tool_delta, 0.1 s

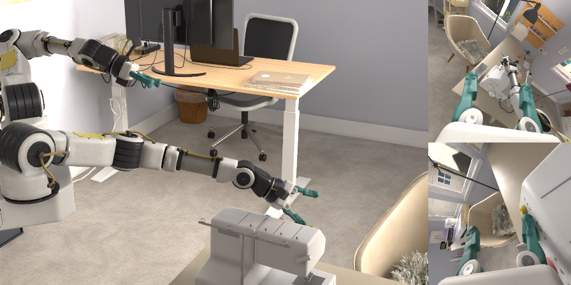R 242 749 1399, 88 47 -12, -43 66 -61, 72. L -176 464 1623, 89 38 -25, -16 -26 -95, 72. Camera 1027, 0 37 93, 100 1 0

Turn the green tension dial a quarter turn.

R498501497500500500501 L500500500
